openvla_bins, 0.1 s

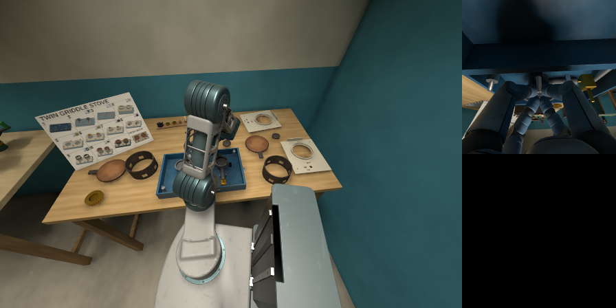R -216 45 820, -64 57 51, -46 24 -85, 7, tips 0 -15 158, 17 0 159, 0 11 155, -9 0 155. Base. Head -83 49. Camera 714, 0 -66 -75

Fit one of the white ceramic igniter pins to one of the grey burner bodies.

128 128 128 128 128 128 0 128 126 129 131 128 129 128 129 129 127 128 129 128 128 128 128 128
